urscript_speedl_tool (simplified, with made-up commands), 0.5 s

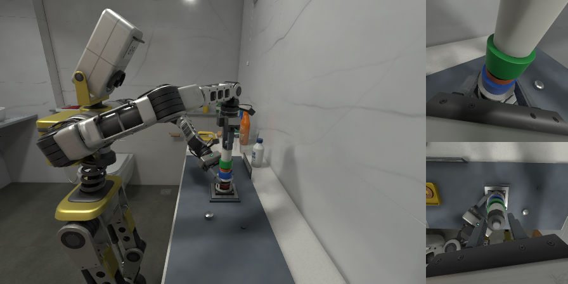R 68 293 762, 0 100 0, 29 0 -96, 46. L 69 443 763, 65 48 -59, -67 0 -74, 71. Base. Camera 539, 1 35 94, 100 -4 0

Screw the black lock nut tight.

right: speedl(in_tool([-0.002, 0.001, 0.001, -0.01, 0.01, -2.09]), a=5)
right: rq_move(148)
left: speedl(in_tool([0.000, 0.000, 0.000, 0.00, 0.00, 0.00]), a=5)
left: rq_move(114)
set_base([0.000, 0.000, 0.000])
